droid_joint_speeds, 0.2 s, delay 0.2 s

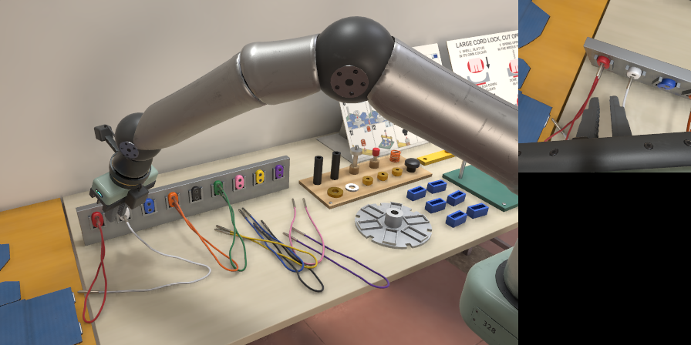R joints 31 56 -19 68 5 30 23, 582 -533 114, 22 -45 -86, -90 -43 0, 13. Torso joints 529. Camera 663 232 606, -40 -77 -49, -89 46 0

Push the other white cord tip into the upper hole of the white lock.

[0.33, -0.10, 0.69, 0.22, -0.11, -0.21, -0.94, 0.88, 0.000]
